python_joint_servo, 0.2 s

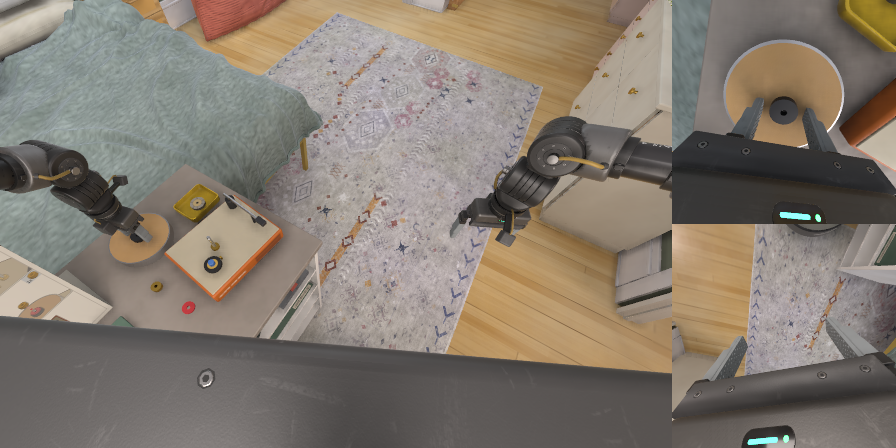R joints 78 44 -102 100 -70 -12 145, 482 -299 136, 1 -1 -100, 0 100 -1, 110. L joints 71 61 -112 70 -51 2 -90, 452 603 41, 0 0 -100, -22 -98 0, 56. Torso joints 853. Base. Camera 117 37 754, 51 2 -86, 8 -100 2
right.servo_j([1.360, 0.771, -1.781, 1.747, -1.228, -0.207, 2.525])
right.gripper.move(0.110)
left.servo_j([1.244, 1.059, -1.947, 1.220, -0.895, 0.039, -1.575])
left.gripper.move(0.056)
torso.move(0.853)
base.move(0.000, 0.000, 0.000)

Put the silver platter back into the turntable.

left.servo_j([1.243, 1.057, -1.947, 1.215, -0.898, 0.042, -1.574])
